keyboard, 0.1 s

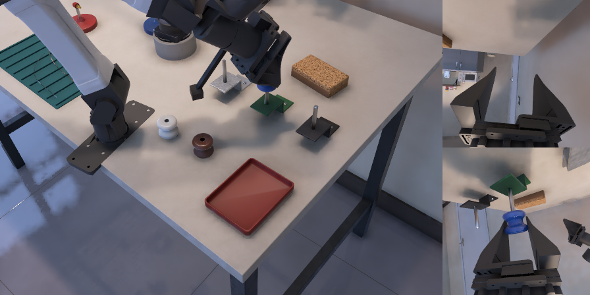R 64 538 675, 71 63 32, -40 -1 92, 38. L 261 524 1028, 66 58 -48, 64 -10 76, 75. Camera 636, -4 73 68, 100 5 0

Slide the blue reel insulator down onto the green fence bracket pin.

R> f9 x10
